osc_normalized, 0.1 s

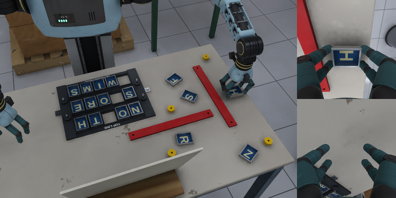R 438 -239 78, 0 0 -100, -48 -88 0, 65, tips 19 -41 131, 19 41 131, -19 41 131, -19 -41 131. L 316 570 24, 0 0 -100, -14 99 0, 53, tips 19 34 131, 19 -35 131, -19 -35 131, -19 35 131. Base. Camera 1016 137 900, -62 8 -78, 13 99 0

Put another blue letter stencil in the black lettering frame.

[0.000, 0.000, 0.000, 0.000, 0.000, 0.000, -0.18, 0.000, 0.000, 0.000, 0.000, 0.000, 0.000, 0.000, 0.000, 0.000, 0.000, 0.000, 0.000, 0.009, -0.062, 0.071, 0.000, -0.001, -0.057, 0.30, 0.000, 0.007, 0.000, 0.000, -0.011, 0.001, 0.000, -0.014, 0.001, 0.000, 0.011, 0.001, 0.000, 0.000, 0.000]
